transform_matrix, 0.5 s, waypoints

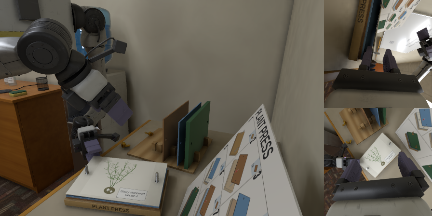R 560 45 245, -3 62 -78, 100 2 -2, 94. L 418 50 59, 98 -16 -11, 11 -3 99, 31. Base. Camera 959 -150 392, -72 62 -32, 65 76 0
right matrix: -0.002 1.000 -0.030 0.560 0.785 0.020 0.619 0.045 0.619 -0.022 -0.785 0.245; gripper: 0.094
left matrix: 0.164 0.111 0.980 0.418 0.986 -0.033 -0.161 0.050 0.014 0.993 -0.114 0.059; gripper: 0.031
base: 0.000 0.000 0.000

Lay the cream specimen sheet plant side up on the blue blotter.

left matrix: 0.164 0.118 0.979 0.385 0.986 -0.015 -0.163 0.062 -0.004 0.993 -0.119 0.069; gripper: 0.014
